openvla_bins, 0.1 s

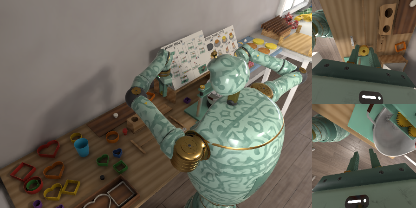R 459 -107 1400, -1 77 64, 5 -64 77, 31. L 37 -62 1317, -1 77 64, -42 -59 69, 28. Base. Camera 1943, 0 -76 -65

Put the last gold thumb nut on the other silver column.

128 128 128 128 128 128 71 128 127 128 128 126 127 43 128 128 128
